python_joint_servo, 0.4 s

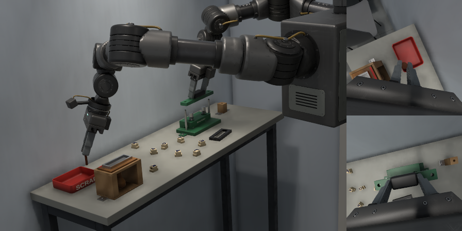R joints 102 -5 -108 64 -68 3 -31, 656 16 138, 32 7 -95, 21 -98 0, 67. L joints 112 56 -127 89 -73 -10 5, 547 572 110, 17 34 -92, 90 -44 0, 14. Torso joints 740. Camera -863 1384 712, 74 -60 -31, -65 -76 -7
right.servo_j([1.776, -0.084, -1.879, 1.114, -1.187, 0.048, -0.548])
right.gripper.move(0.067)
left.servo_j([1.953, 0.971, -2.224, 1.552, -1.280, -0.172, 0.092])
left.gripper.move(0.014)
torso.move(0.740)

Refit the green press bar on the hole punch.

right.servo_j([1.759, -0.093, -1.887, 1.101, -1.173, 0.036, -0.551])
right.gripper.move(0.058)
left.servo_j([1.953, 0.972, -2.224, 1.552, -1.279, -0.172, 0.091])
left.gripper.move(0.000)
